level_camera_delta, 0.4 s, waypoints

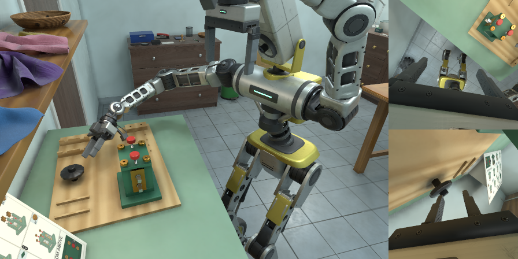R -380 575 792, -31 40 -86, 77 -42 -47, 42. L 76 181 597, 0 100 0, -64 0 77, 110. Base. Camera 1486, 0 51 86, 100 0 0

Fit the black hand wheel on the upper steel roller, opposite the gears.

R466515486510492550500 L500500500
